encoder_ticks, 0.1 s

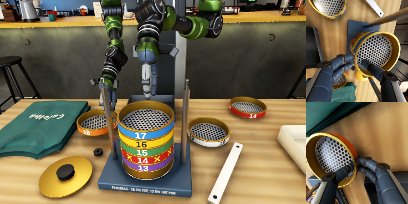R joints -16 -34 104 -57 -27 -111, 342 -208 57, 30 -5 -95, -94 17 -30, 0, tips 0 -8 144, 12 6 145, -12 6 146. L joints -36 1 108 -31 -67 -143, 503 -3 229, 20 1 -98, 98 0 20, 20, tips 0 19 146, 12 -18 146, -12 -18 146. Torso joints 791. Base. Camera 1022 82 485, -87 -12 -48, -12 99 -3
1862,1666,3229,1403,1742,782,0,0,-8,144,12,6,145,-12,6,146,1637,2059,3276,1700,1290,425,20,0,19,146,12,-18,146,-12,-18,146,791,0,0,2048

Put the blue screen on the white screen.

1859,1664,3229,1385,1743,800,0,0,23,123,12,-18,132,-12,-19,131,1637,2056,3277,1699,1296,429,21,0,19,146,12,-18,147,-12,-18,146,791,0,0,2048
